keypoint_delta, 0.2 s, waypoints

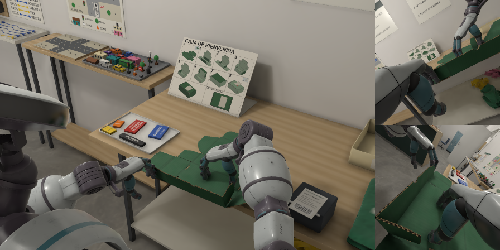R 100 875 1054, 1 100 2, -82 -1 57, 84, tips 21 6 153, 30 110 155, 6 110 155. L -163 884 1041, 31 90 30, -47 42 -78, 68, tips 22 -14 153, 30 -102 155, 6 -103 154. Base. Camera 898, -1 52 85, 100 1 0

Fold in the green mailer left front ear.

R500515501504500495497502501t501501500i500503499m501503500 L545479547518486505481528446t501473497i500518499m500512499 B501500500
